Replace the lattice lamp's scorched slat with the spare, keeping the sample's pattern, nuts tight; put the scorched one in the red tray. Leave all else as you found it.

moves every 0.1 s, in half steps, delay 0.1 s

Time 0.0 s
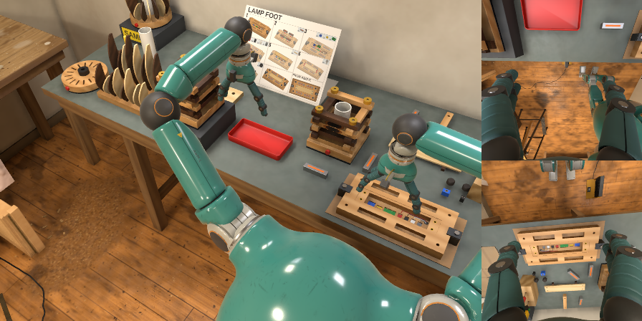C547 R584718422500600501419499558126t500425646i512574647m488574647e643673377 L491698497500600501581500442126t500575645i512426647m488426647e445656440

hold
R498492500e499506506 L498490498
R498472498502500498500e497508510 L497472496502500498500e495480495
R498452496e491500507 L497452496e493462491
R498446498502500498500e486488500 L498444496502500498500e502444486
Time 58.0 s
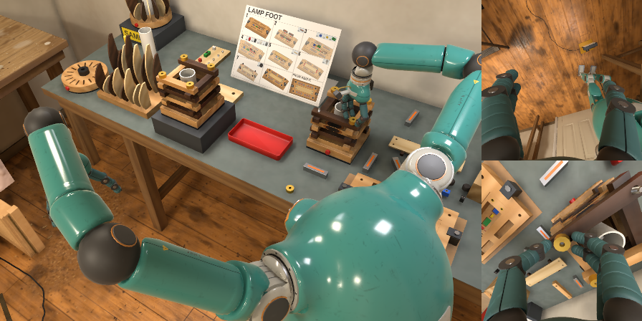C547 R578726509499600500473500596030t500476646i512523647m488523647e644661473 L402685398500600501585500553126t500575645i512426647m488426647e442638335

R500502500500614498500e496494500
R498502502500614500500
R498502502500616500500
R500504500500610500500t500505500i500495500m500496500
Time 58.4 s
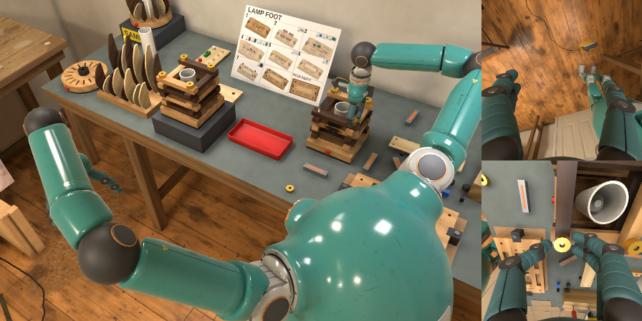C547 R578727509500600500555500583030t500476646i512523647m488523647e643661474 L402685398500600501585500553126t500575645i512426647m488426647e442638335

R500502500502572500500t500512500i500488500m500488500
R500500500500534500500t500505498i500496498m500496499
R500500500500508500500t500501500i500497500m500499500e494492499
R500500500500490500500t500507497i500495498m500494498
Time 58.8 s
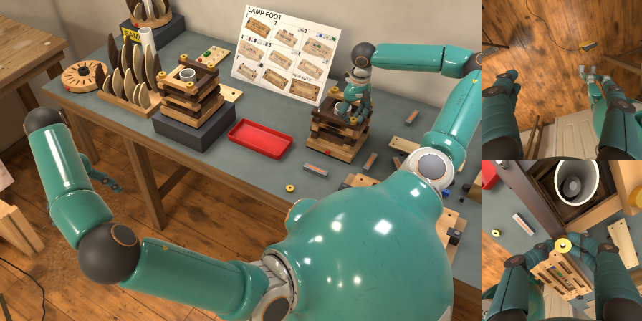C547 R578727509499600500591500541019t500481646i512517647m488518647e644661474 L402685398500600501585500553126t500575645i512426647m488426647e442638335

R500498500500450500500t500515495i500489497m500489497
R500500500500408500500t500521491i500484494m500484494
R502500500500388500500
R502500500500384500500m500485494
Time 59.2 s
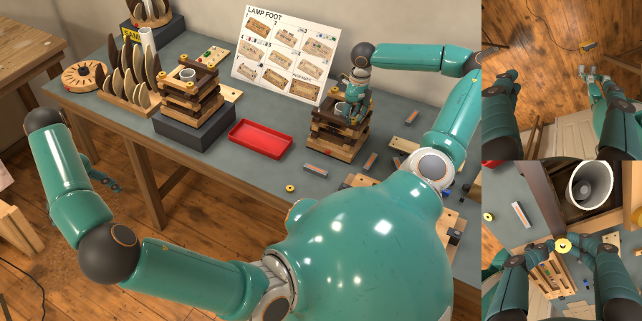C547 R578727509500600500571500570016t500483645i512515646m488517647e643661474 L402685398500600501585500553126t500575645i512426647m488426647e442638335

R502498500500382500500i500487495
R502498500500382502500t500520491e500500498
R502500502500384502500
R502498502500384500500
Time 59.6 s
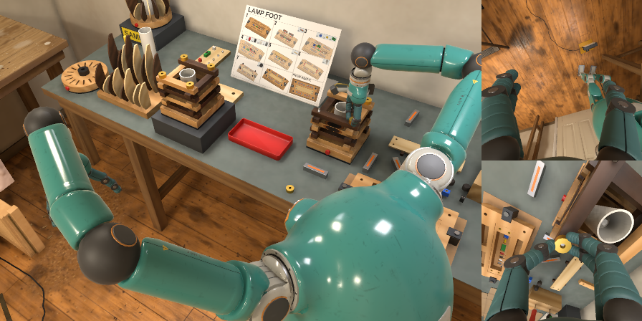C547 R578727508500600500493500600015t500483645i512514646m488516646e644661474 L402685398500600501585500553126t500575645i512426647m488426647e442638335

R502498504500384500500
R502500504500382500500e498498500
R502498504500382502500
R500498504500384500500
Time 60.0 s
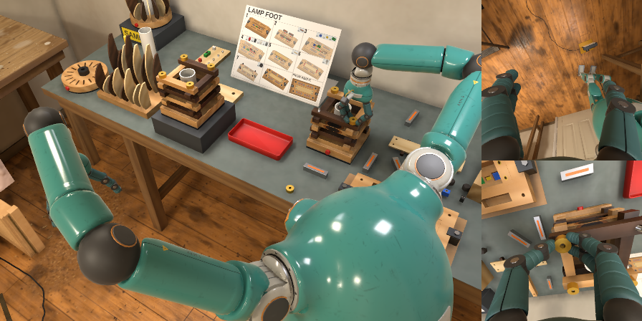C547 R579727508500600500419500559015t500483645i512514646m488516646e644662474 L402685398500600501585500553126t500575645i512426647m488426647e442638335

R499498506500384500500
R499498506500382500500
R497498506500384502500e498498500
R497498506500384502500
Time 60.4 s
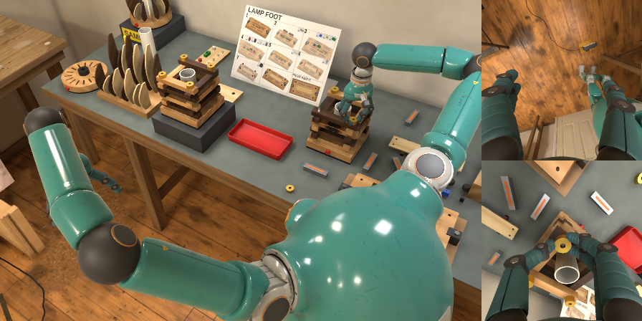C547 R579727509500600500403500476015t500483645i512515646m488516646e644663474 L402685398500600501585500553126t500575645i512426647m488426647e442638335

R496498503500382500500
R496498503500382500500
R496498503500384502500
R496498502500384502500e498500500
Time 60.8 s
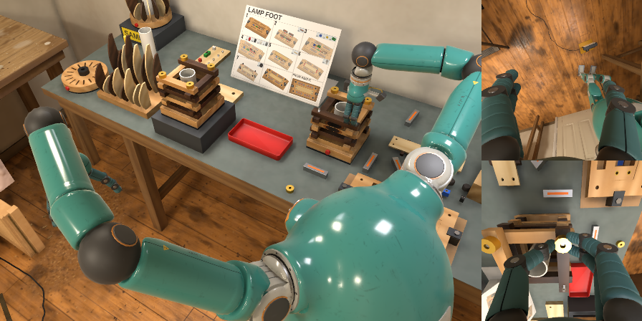C547 R579727509500600500456500410015t500483645i512515646m488516646e644663474 L402685398500600501585500553126t500575645i512426647m488426647e442638335

R496498502500384502500
R496498502500382500500
R496498500500382500500
R496498500500390502500t500515494i500490496m500488496e498498500
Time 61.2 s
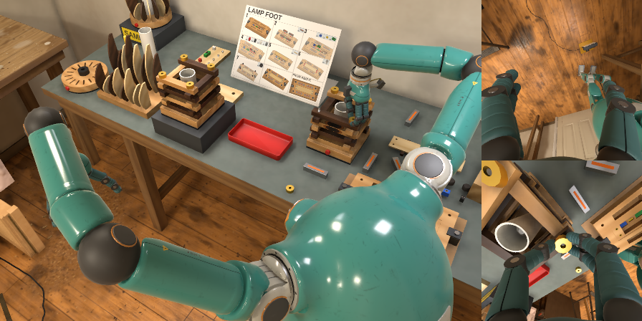C547 R579727509500600500540500408015t500484645i512515646m488517646e644664474 L402685398500600501585500553126t500575645i512426647m488426647e442638335

R496498500500428502500t500505498i500496499m500496499
R498498500500472500500t500499500i500501500m500501500
R498500500500494500500t500498500i500501500m500502500
Rt500497500i500502500m500503500
